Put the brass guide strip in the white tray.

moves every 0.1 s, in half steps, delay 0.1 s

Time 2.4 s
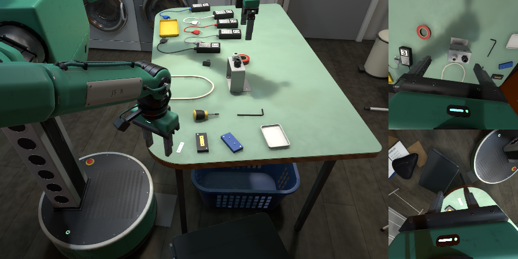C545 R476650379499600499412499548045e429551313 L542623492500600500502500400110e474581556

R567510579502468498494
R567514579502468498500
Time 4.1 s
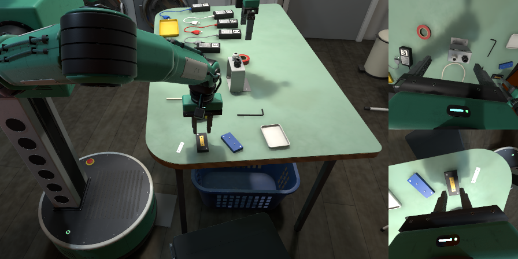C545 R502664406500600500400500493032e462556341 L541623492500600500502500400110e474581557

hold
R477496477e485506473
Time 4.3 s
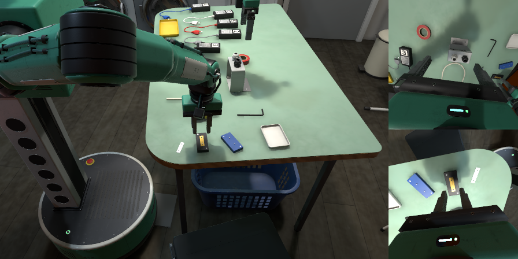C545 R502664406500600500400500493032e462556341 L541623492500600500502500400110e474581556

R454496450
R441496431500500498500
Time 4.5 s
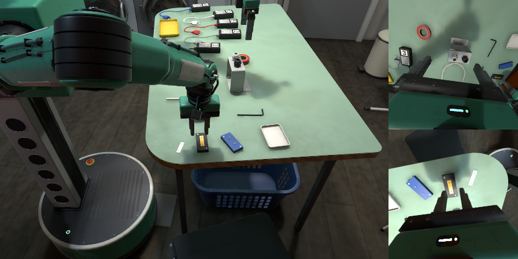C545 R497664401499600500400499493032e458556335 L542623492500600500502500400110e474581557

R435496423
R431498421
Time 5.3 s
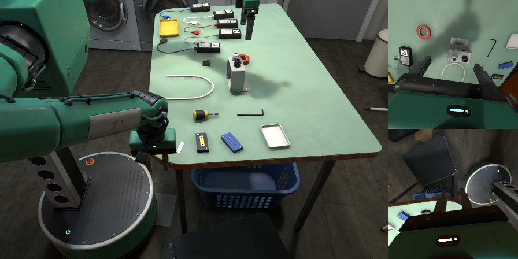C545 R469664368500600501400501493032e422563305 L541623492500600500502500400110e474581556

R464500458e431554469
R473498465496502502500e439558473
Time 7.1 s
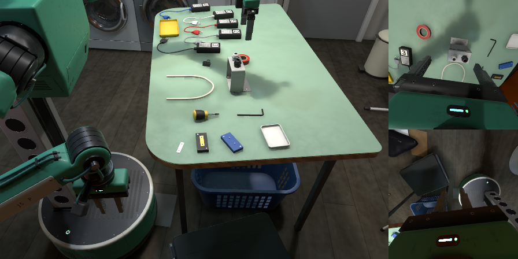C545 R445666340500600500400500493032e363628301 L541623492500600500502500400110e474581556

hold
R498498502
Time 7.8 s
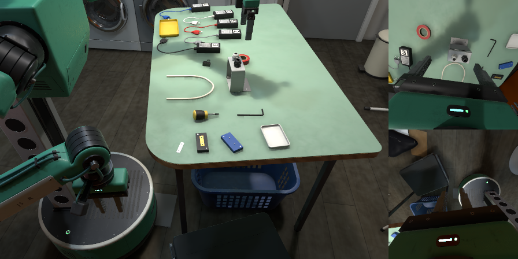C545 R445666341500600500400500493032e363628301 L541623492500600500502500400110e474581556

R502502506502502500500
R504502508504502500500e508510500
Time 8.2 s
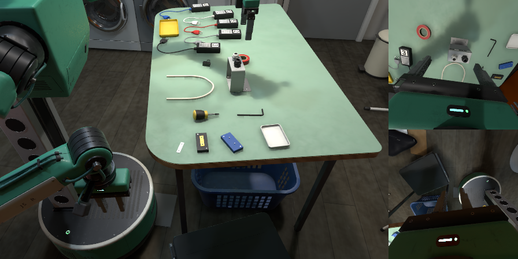C545 R446667342500600502400500494032e364630301 L541623492500600500502500400110e474581556

R509508514506504500500e518516503
R513508519508504500500e520518503
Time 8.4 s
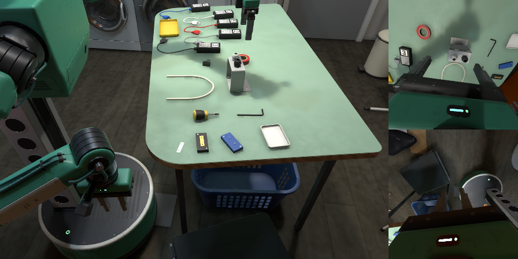C545 R448668344500600504400500496032e365632302 L541623492500600500502500400110e474581556

R515508521508504500500e522522505
R519510525508506500500e526526505
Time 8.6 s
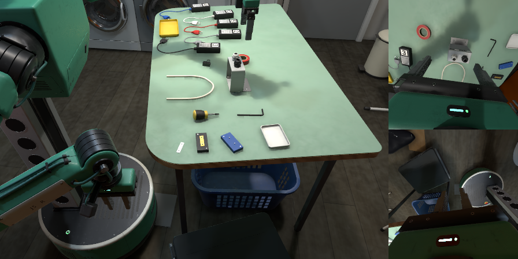C545 R450669346500600508400500498032e368635303 L541623492500600500502500400110e474581556

R521510529510506500500e530528507
R523510531510504500500e534530509
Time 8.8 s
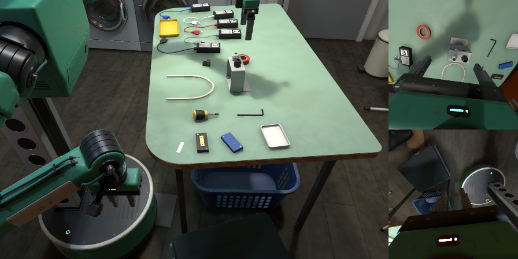C545 R452670349499599511400499500032e371638303 L541623492500600500502500400110e474581556

R527510533510502498500e536530512
R528508537510502498500e542528512
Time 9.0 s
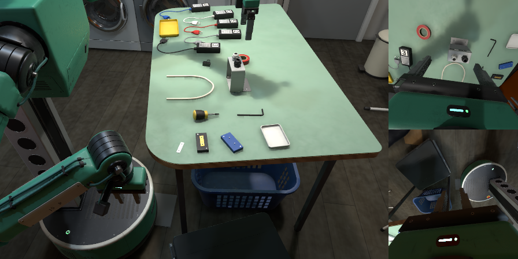C545 R455672352500599515400499501032e375642305 L541623492500600500502500400110e474581556

R530506541510504500500e548528512
R534504546510502500500e552528512
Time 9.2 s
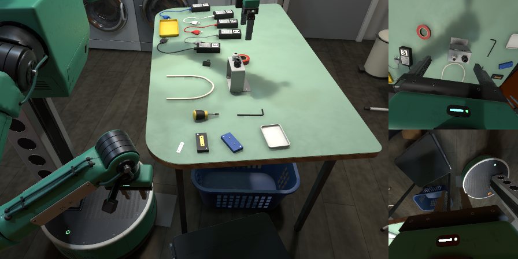C545 R459673357499598519400499502032e379645306 L541623492500600500502500400110e474581556

R536504548510500500500e557526514
R536502550510500502500
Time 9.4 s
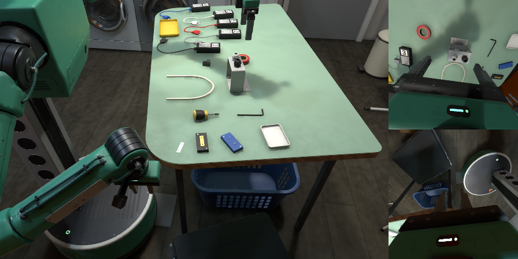C545 R463673362499597522400498502032e386647307 L541623492500600500502500400110e474581556

R538498554508500502500
R540494554506498500500e567516517
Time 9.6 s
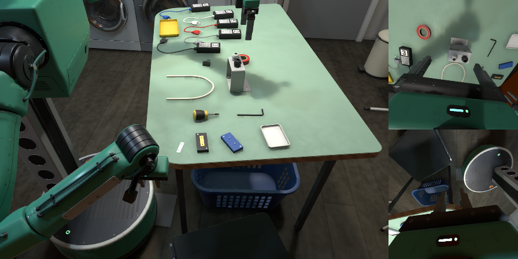C545 R468673368497597525400497502032e393650309 L541623492500600500502500400110e474581556

R538492554506498500500e567508517
R538490556504498500500e569506519
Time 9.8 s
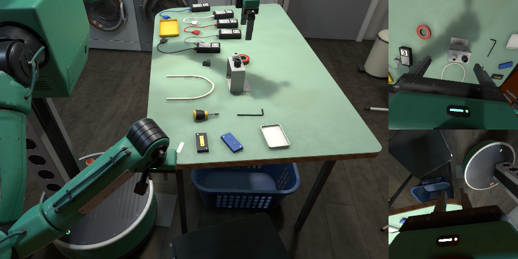C545 R472673374496596527400496501032e400651311 L541623492500600500502500400110e474581556

R538488556502496500500e573502519
R538486554502496500500e575496519
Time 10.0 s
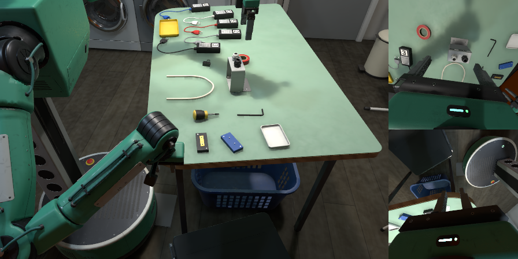C545 R476672378496596527400496500032e404651312 L541623492500600500502500400110e474581556

R536482554500496500500e573492519
R534480550498494500500e573484519
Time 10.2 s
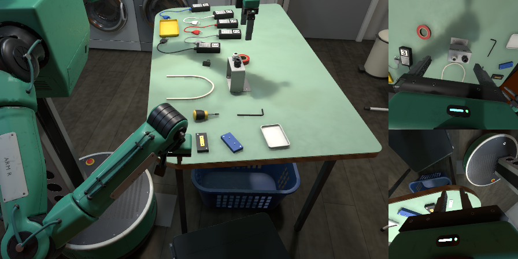C545 R481670386495596527400495497032e416650315 L541623492500600500502500400110e474581556

R532480547496494500500e571480519
R530480543494496500500e569476519
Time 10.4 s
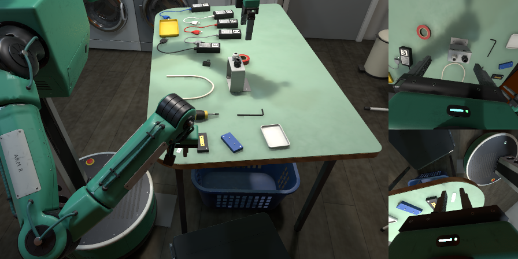C545 R485668391494597525400495495032e424648317 L541623492500600500502500400110e474581556

R528478541494496498500e565472519
R528478537492498498500e561470519
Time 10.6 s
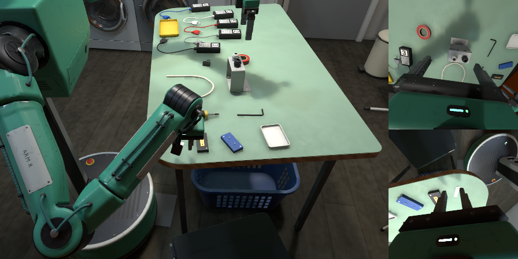C545 R488666395494597522400495494032e432644319 L541623492500600500502500400110e474581556

R525478531490498498500e559466519
R523478529490498498500e553464516
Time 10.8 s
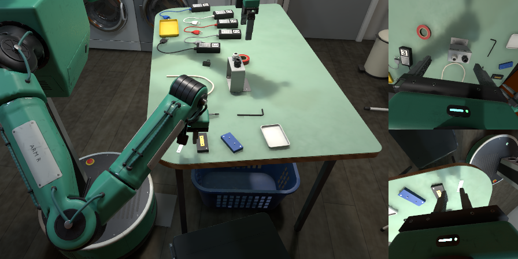C545 R491664398494598519400496493032e435642320 L541623492500600500502500400110e474581556

R523478525490498498500e549462516
R521480521490498498500e545462516
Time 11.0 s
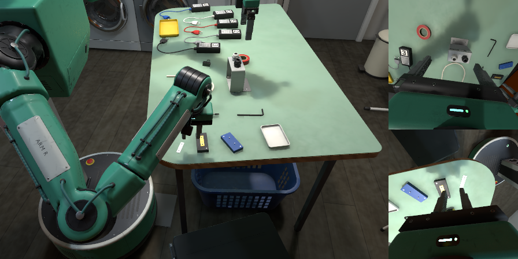C545 R494662402495599514400496492032e444636323 L541623492500600500502500400110e474581556

R519482517490500496500e539464514
R517482515490500496500e535466514
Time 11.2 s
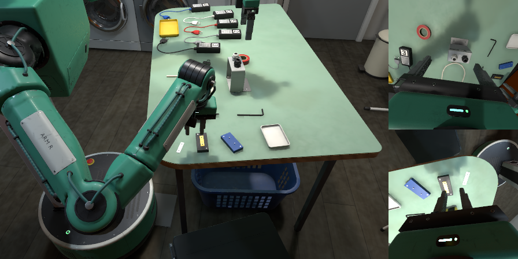C545 R497660403496599510400497492032e448632324 L541623492500600500502500400110e474581556

R513482513492500498500e531468513
R512482509492500498500e528470511
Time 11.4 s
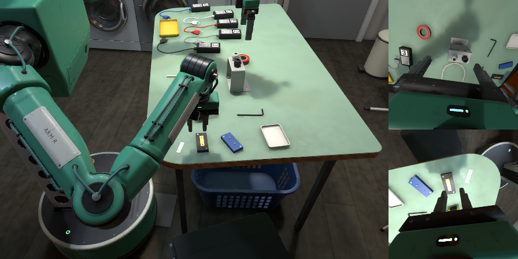C545 R498658405497600507400498492032e451628325 L541623492500600500502500400110e474581556

R512484507492500496500e524470509
R510488506494500498500e520476509
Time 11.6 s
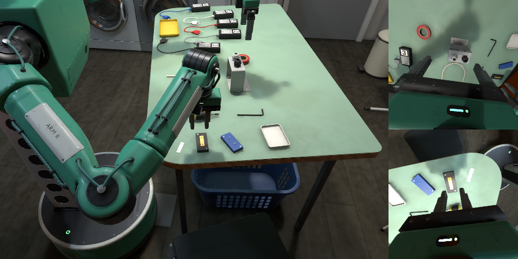C545 R500656405499600503400499493032e454625326 L541623492500600500502500400110e474581556

R508490504496502498500e516480509
R504492502496502498500e512488509
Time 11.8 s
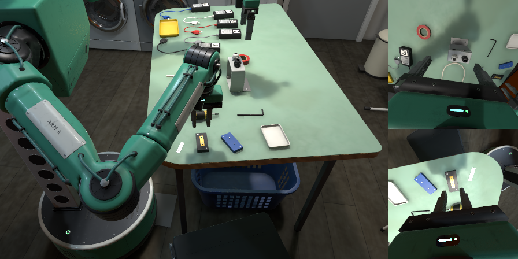C545 R501656406499600502400499493032e455622327 L541623492500600500502500400110e474581556

R502492500496500498500e508492506
Re504496502
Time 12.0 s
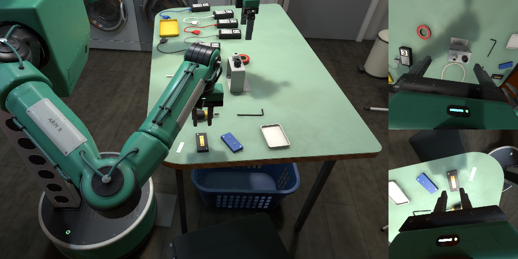C545 R502655406500600500400500493032e456621327 L541623492500600500502500400110e474581556

hold
hold
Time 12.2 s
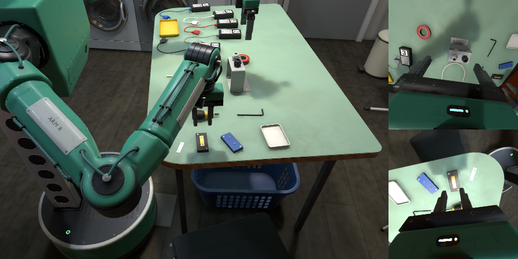C545 R502655406500600500400500493032e456621327 L541623492500600500502500400110e474581556

hold
R498514502500500500492e500494498
R498530502e500488496
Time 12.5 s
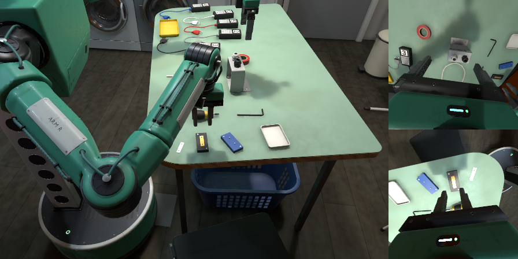C545 R502655406500600500400500493032e456621327 L541623492500600500502500400110e474581556

R498536502e498500498
R496536502e496510500
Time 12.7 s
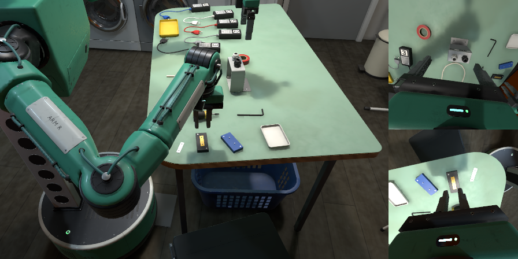C545 R502659406500600500400500493024e456620326 L541623492500600500502500400110e474581556

R496536502
R498536502
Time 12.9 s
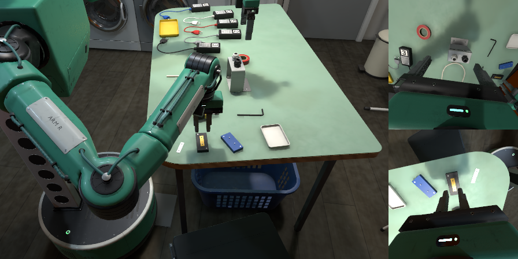C545 R501664406500600500400500493024e455621326 L541623492500600500502500400110e474581556

R496536502500498500500
R496534502
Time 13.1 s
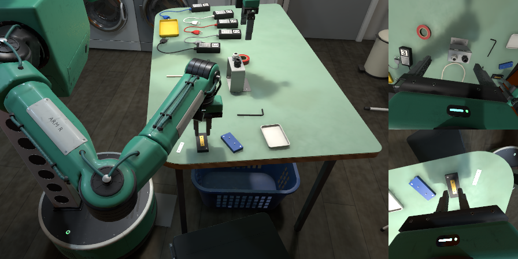C545 R501667406500600500400500493024e455622326 L541623492500600500502500400110e474581556

R498526502
R498520500
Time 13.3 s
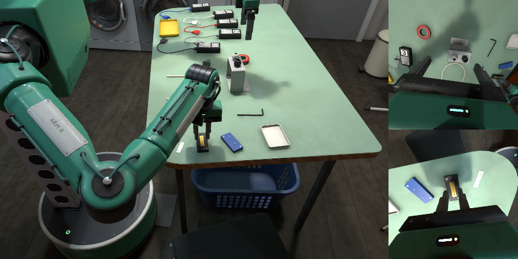C545 R501672406500600500400500492024e454625326 L541623492500600500502500400110e474581556

R500512500
R500506500
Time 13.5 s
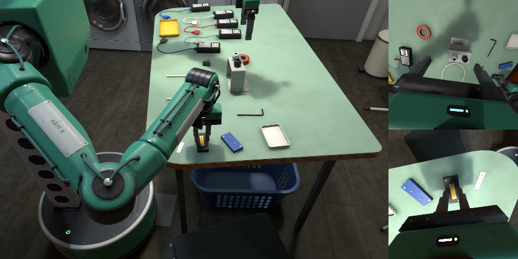C545 R501674406500600500400500492024e454625326 L541623492500600500502500400110e474581556

R498504502500500500476
hold
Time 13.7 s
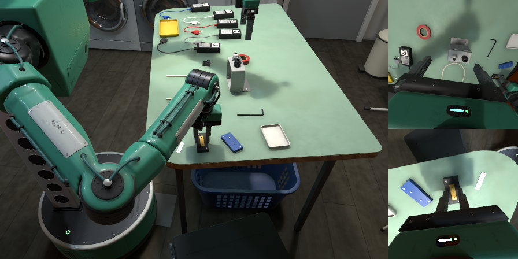C545 R501674406500600500400500492024e454625326 L541623492500600500502500400110e474581556

hold
hold
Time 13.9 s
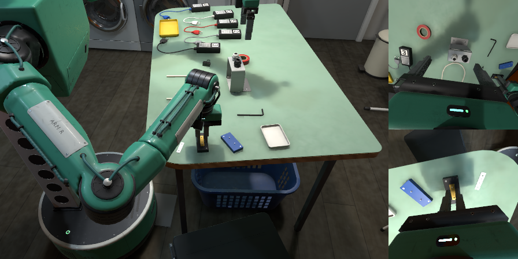C545 R501674406500600500400500492011e454625326 L541623492500600500502500400110e474581556

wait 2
R500500500
R498494500
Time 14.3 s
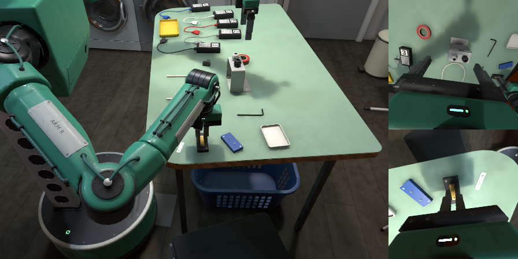C545 R501674406500600500400500492011e454625326 L541623492500600500502500400110e474581556

R498486500
R500474500
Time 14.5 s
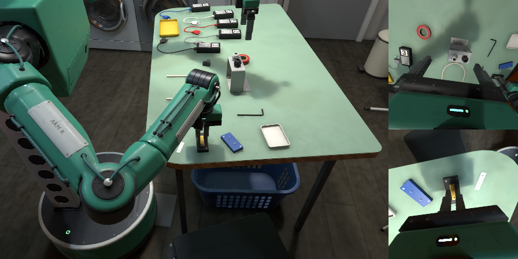C545 R501674406499600500400499492011e454625326 L542623492500600500502500400110e474581556

R512464503
R528458505
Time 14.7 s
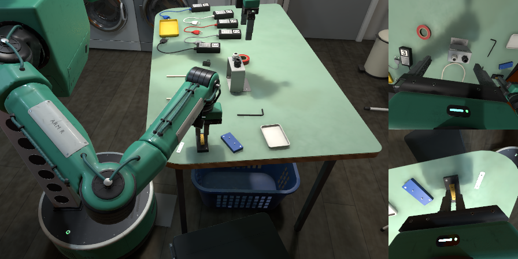C545 R502670406500600500400500492011e455623326 L541623492500600500502500400110e474581556

R556460506
R584466510
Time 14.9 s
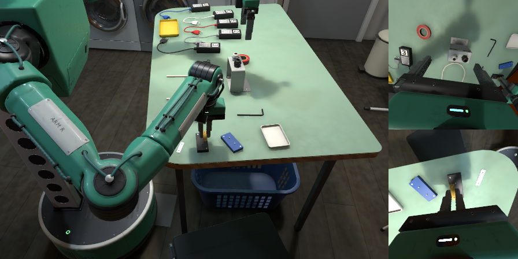C545 R506666407500600500400500492011e458622329 L541623492500600500502500400110e474581556

R596476512
R598484512
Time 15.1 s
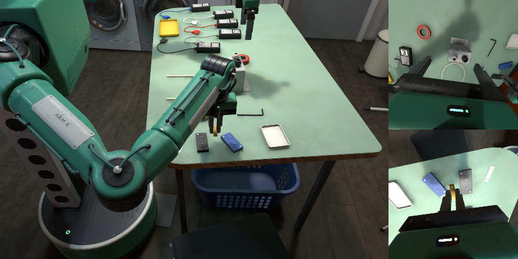C545 R517663408499600500400499492011e463620335 L541623492500600500502500400110e474581556

R598492510
R600500510
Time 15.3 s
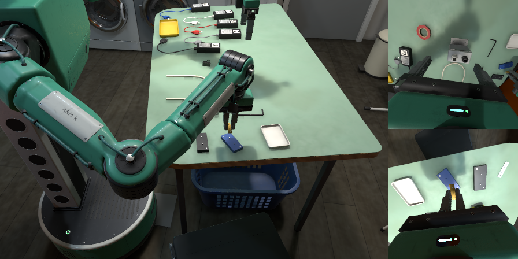C545 R528661409499600500400499492011e468619341 L542623492500600500502500400110e474581556

R600508510e543484570
R596514510e541484574
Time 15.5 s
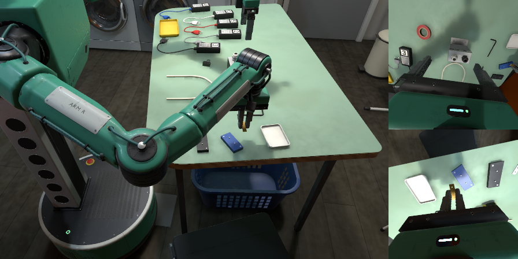C545 R539662410499600500400499492011e472617349 L541623492500600500502500400110e474581557

R590522510e535492578
R576532509e529498575
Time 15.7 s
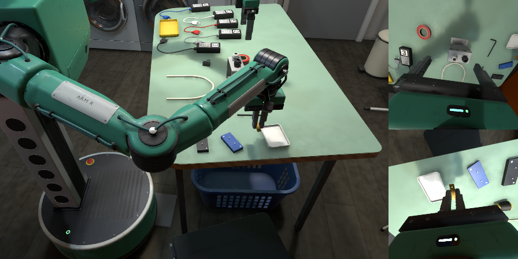C545 R550664411499600500400499492011e476616357 L541623492500600500502500400110e474581557

R552536506
R528536503
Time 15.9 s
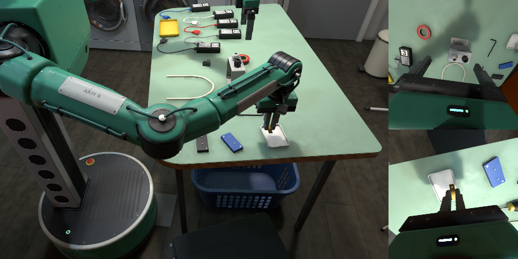C545 R558668412499600500400499492011e479616363 L542623492500600500502500400110e474581557

R510522500
hold
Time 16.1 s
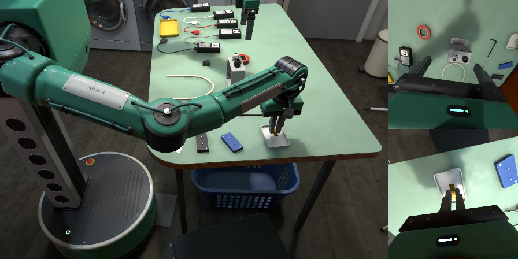C545 R561671412500600500400500493011e479617365 L541623492500600500502500400110e474581557

hold
R496506500
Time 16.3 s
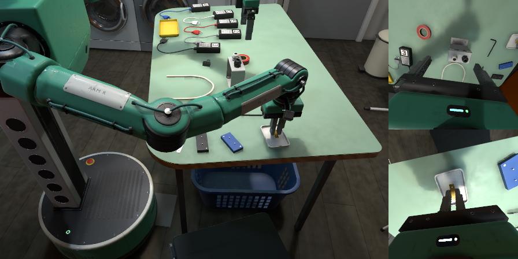C545 R561672412500600500400500492011e479617365 L541623492500600500502500400110e474581557

R498514500502500500500
R498516500
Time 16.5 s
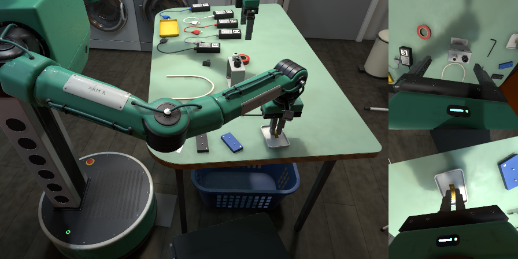C545 R561673412500600500400500492011e479618365 L541623492500600500502500400110e474581557

R498512500
R496508500
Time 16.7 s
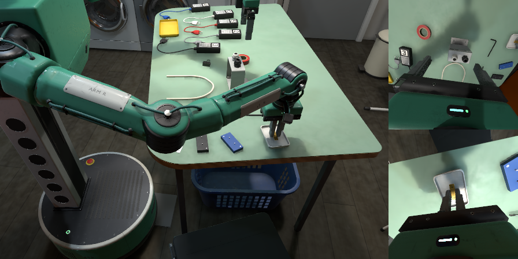C545 R561675412500600501400500492011e479619366 L541623492500600500502500400110e474581557

R496506500
hold
